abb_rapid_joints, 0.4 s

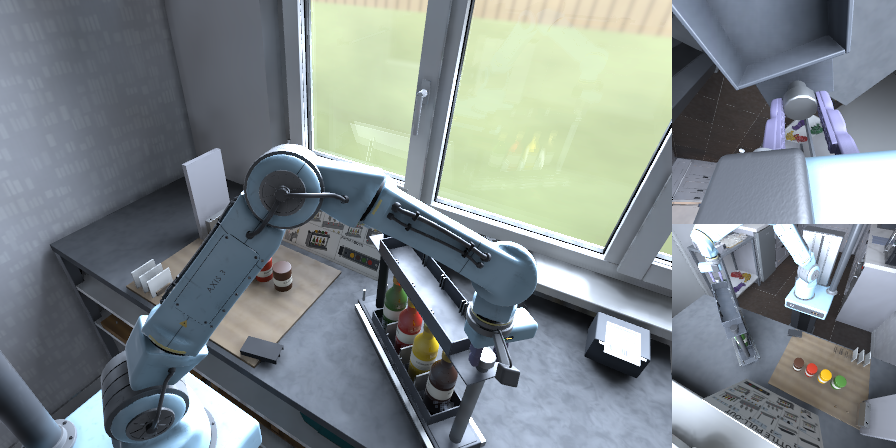R joints 29 34 -34 89 0 73 -132, 401 -424 312, 0 -3 -100, 70 -71 2, 32. Torso joints 588. Base. Camera -81 -438 886, 69 43 -58, 54 -84 1
MoveAbsJ [28.8,34.0,-34.1,89.1,-0.3,72.6,-131.9], vmax, fine, tool0;
g_MoveTo 31.6;
Set_torso [587.9];
Set_base [0.0,0.0,0.0];

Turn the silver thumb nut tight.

MoveAbsJ [19.5,39.8,-49.1,86.8,7.0,79.6,-89.3], vmax, fine, tool0;
g_MoveTo 0.8;
Set_base [0.0,0.1,0.0];
